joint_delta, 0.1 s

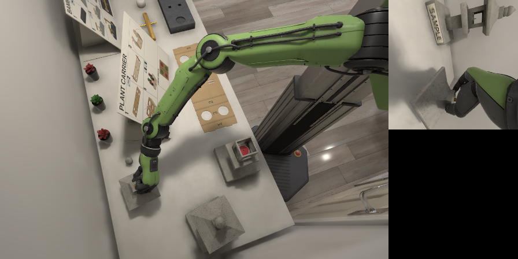R joints -29 65 58 22 9, 349 -689 100, 42 -61 -67, 83 56 0, 15, tips 17 26 124, 16 67 125, 6 45 62, -10 43 56. Torso joints 866. Base. Camera 458 -507 931, -38 -1 -93, -11 99 3

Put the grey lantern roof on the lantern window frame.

R485553568428569485t498520494i503480493m500500500r500500500 B500500500
